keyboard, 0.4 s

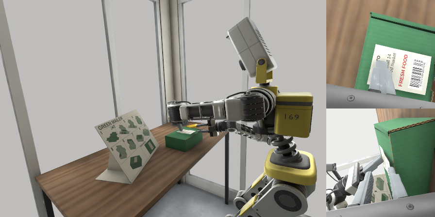R 224 330 1022, -85 17 49, 14 99 -10, 29. L 106 343 1075, 27 90 33, 76 0 -65, 0. Base. Camera 438, -1 17 99, 100 7 0

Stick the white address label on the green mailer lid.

R> d39 r22 w55 z22 L> d18 r16 s16 z25
